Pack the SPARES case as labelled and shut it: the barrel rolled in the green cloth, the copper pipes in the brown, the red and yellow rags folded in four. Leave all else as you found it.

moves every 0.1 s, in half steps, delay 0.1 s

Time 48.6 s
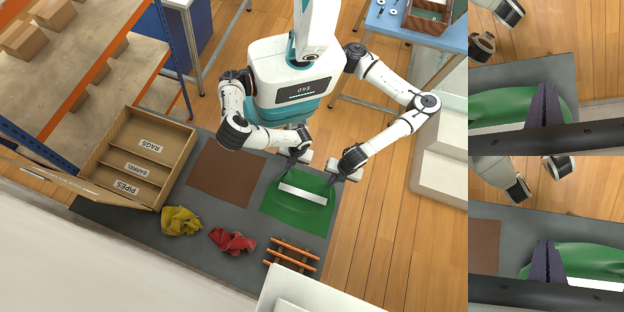C566 R552784360500600500593500463002e493674343 L596785342499600501592501462002e657706384

R492482479 L491480480
R491482477 L491482477
R490484475 L490484475
R490488475 L490488475
R490490473 L490490473
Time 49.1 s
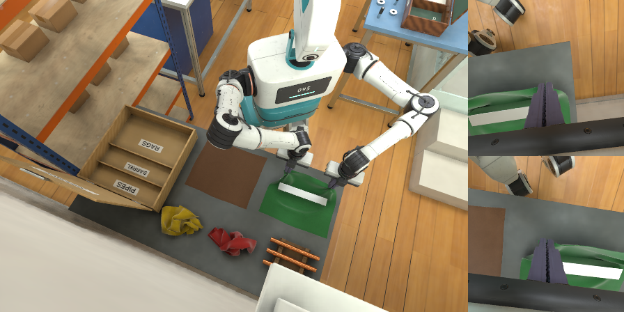C566 R549779354500600500593500463002e486673344 L594780336499600501592501462002e653704381

R489492471e482498503 L489490471
R488494472e482498503 L489494471
R489496474500500500500e483504500 L489496474
R490498473506500498500e476512497 L489498474503500498500
R490500473511500495500 L489500474509500496500
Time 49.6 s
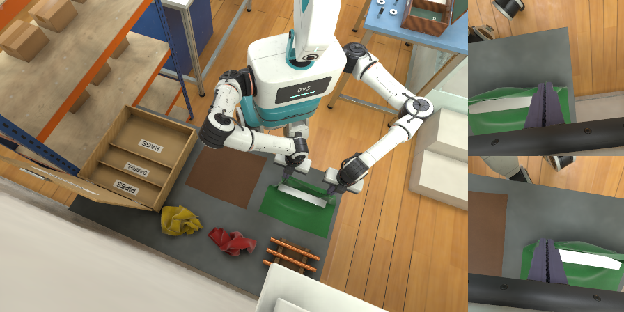C566 R546777347500600500593500463002e481673344 L591778329499600501592501462002e647703377

R490506473511500495500 L489506474511500495500
R489510474512500496500 L490510473511500495500
R489514474512500496500 L490514473511500495500
R491518474513500494500 L489518474511500495500
R491520477511500495500 L491520477511500495500
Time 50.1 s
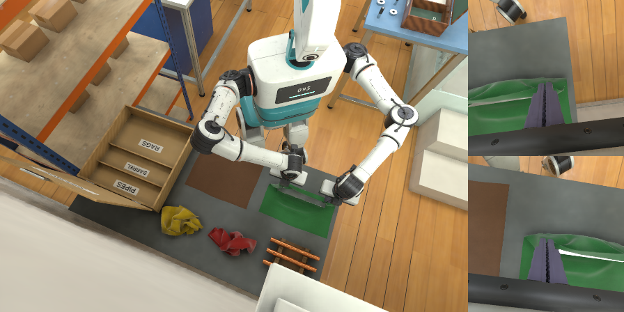C566 R544779339504599512593500463002e473680342 L588779321504599512592501462002e633705371

R491522480512500496500 L492522479511500495500
R493524483512500496500 L494526482511500495500
R495526486511502495500 L495526486511500495500
R497516492 L497516492507500495500
R499504498502500499500
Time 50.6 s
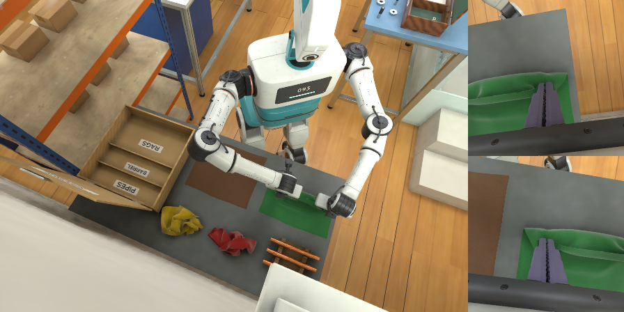C566 R541785334509597523593500462002e470689340 L586786316508597524593501462002e614712367

hold
hold
hold
hold
R500500500500500500528 L500500500501500502527
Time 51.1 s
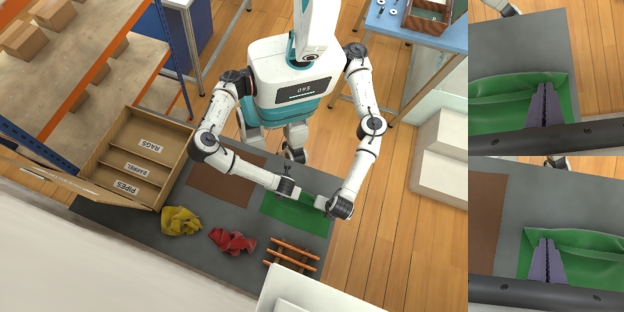C566 R541786334510597524593500462002e470690340 L585786316510597524592500462002e612712366

hold
hold
hold
hold
hold
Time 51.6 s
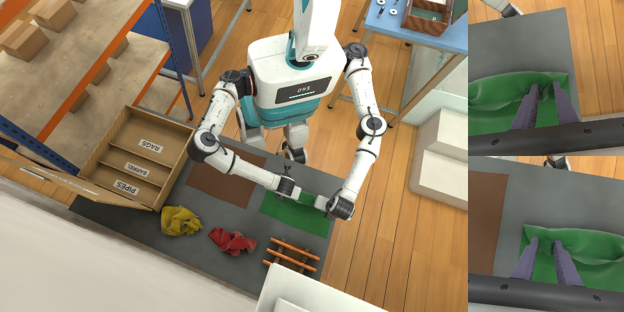C566 R541786334510597524593500462030e470690340 L585786316509597524592501462030e612712366

hold
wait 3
R502494499498500501500 L500494500497500500500
R500482497495502503500 L499482498493498500500
R499472498491504504500 L500472497490496503500
R499470498491506504500 L500468497491496504500
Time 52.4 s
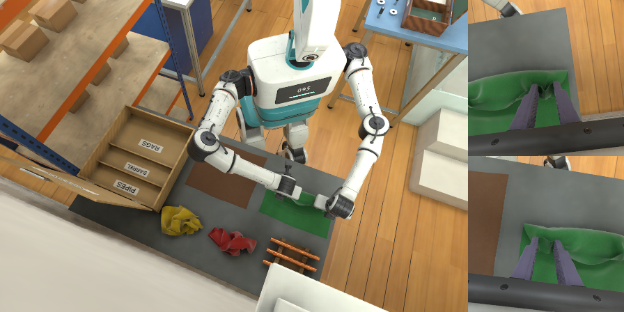C566 R541784333509597522592500462030e470688341 L585785316509597522593500462029e615711367

R499470496491506504500e504468509 L498470497491496504500
R499470496491504504500 L498472497491498504500e531486505
R502476499492510506540 L513474505491498504500e545488508
R508488497495522506500 L538480515492496503500e567488519
R513494498496530505500 L555484522492496503500
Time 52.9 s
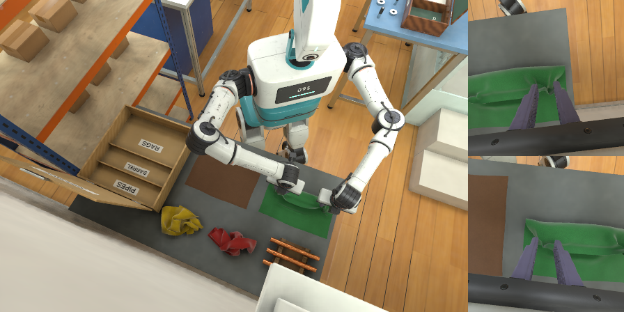C566 R541776333506599513590501456030e471681343 L586777316505599513594500465029e625706368

R516496498498532504500 L560484526492498503500
R516496498498532504500 L560484526492498503500
R515496497498532504500e524480500 L559486524493498505500
R515496497496532505500 L557486526493498505500
R513496498496530505500 L558486527492498503500
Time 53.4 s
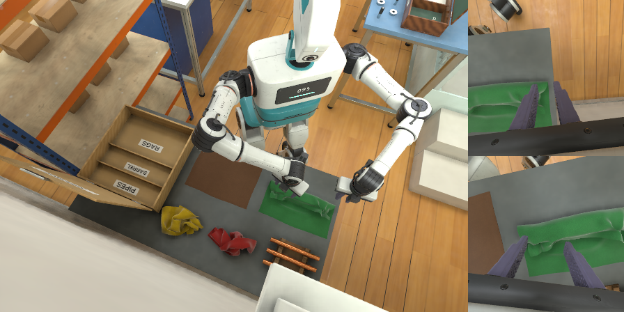C566 R545775332504599509573503431070e476677344 L602772322502600505595500468029e647702378

R513496498498530504500 L557492528494500502521
R515494497498532504500 L552498532498504501500
R516498498498532504500 L548504537
R519500499497532502500 L548508540502506499500
R522502497498534501500e518504497 L548508540502508499500
